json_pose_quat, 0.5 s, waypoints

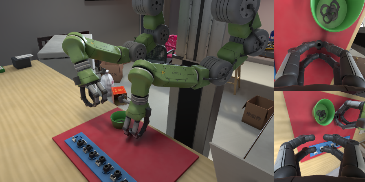R 462 -107 110, -2 43 -90, -2 90 43, 18, tips 19 -17 130, 18 17 131, -18 17 130, -18 -16 130. L 397 47 27, 2 -10 -99, -98 -18 0, 15, tips 19 14 146, 18 -17 146, -18 -6 142, -18 5 142. Base. Camera 808 474 508, -62 -64 -45, -72 70 0
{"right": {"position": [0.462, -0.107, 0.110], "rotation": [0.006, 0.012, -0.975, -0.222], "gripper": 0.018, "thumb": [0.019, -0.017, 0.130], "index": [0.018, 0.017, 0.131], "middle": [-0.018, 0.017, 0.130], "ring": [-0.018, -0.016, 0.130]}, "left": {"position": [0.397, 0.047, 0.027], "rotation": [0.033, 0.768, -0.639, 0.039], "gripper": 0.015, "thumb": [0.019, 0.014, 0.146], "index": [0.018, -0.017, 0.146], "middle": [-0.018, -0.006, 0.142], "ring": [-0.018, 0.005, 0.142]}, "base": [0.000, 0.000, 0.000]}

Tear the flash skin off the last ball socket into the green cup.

{"right": {"position": [0.462, -0.085, 0.110], "rotation": [0.005, 0.011, -0.975, -0.222]}, "left": {"position": [0.403, 0.036, 0.074], "rotation": [0.106, 0.790, -0.601, 0.065], "gripper": 0.000, "thumb": [0.018, -0.005, 0.137], "index": [0.018, 0.012, 0.133], "middle": [-0.018, 0.010, 0.134], "ring": [-0.018, -0.011, 0.134]}}
